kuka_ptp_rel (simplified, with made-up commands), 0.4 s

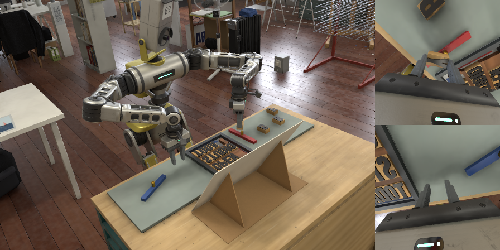R joints 104 44 -112 110 -84 75 64, 411 -172 61, -1 0 -100, 0 -100 0, 36. L joints 80 48 -78 112 85 -97 -76, 409 187 84, 0 0 -100, 65 -76 0, 50. Torso joints 382. Base. Camera 1405 -774 904, -71 48 -51, 60 79 -10

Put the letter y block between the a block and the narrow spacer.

R: PTP_REL {A1 0.02, A2 -0.06, A3 0.01, A4 0.01, A5 0.00, A6 0.03, A7 0.07}
L: PTP_REL {A1 0.30, A2 -18.55, A3 -1.30, A4 -6.51, A5 -2.14, A6 -1.55, A7 48.74}
L: GRIP(41.7)
